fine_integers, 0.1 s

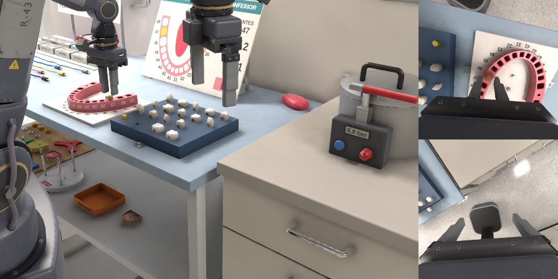R 443 -138 253, 0 1 -100, -12 -99 -1, 110. L 481 458 70, 0 0 -100, -39 92 0, 26. Base. Camera 34 -781 511, 48 77 -42, 85 -53 -1
44307,-13831,25251,-31303,1955,-37,11000,48073,45811,6983,6190,-30777,-35,2553,0,0,0

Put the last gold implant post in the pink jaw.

44258,-13872,25269,-31292,1955,-40,11000,47801,44455,9308,10357,-29696,-82,2553,2,-5,-2
